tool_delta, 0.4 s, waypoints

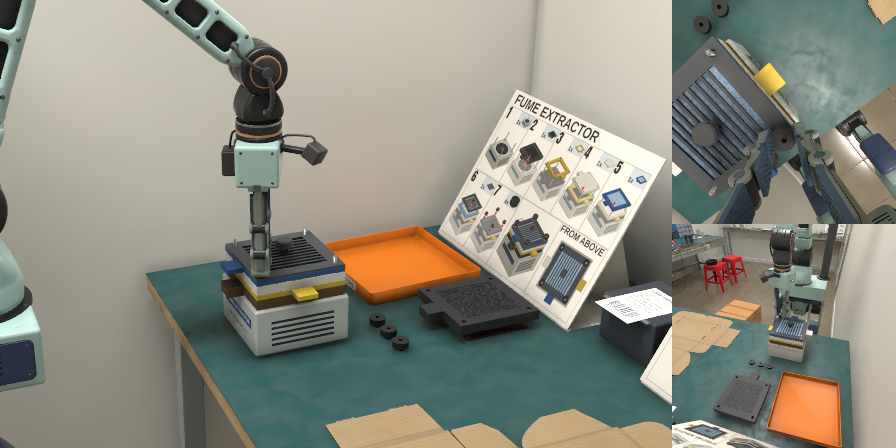R -100 650 1439, 0 100 0, -1 0 -100, 25. Base. Camera 806, 0 38 92, 100 -1 0

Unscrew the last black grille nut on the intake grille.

R500502500500500602511 B500500500
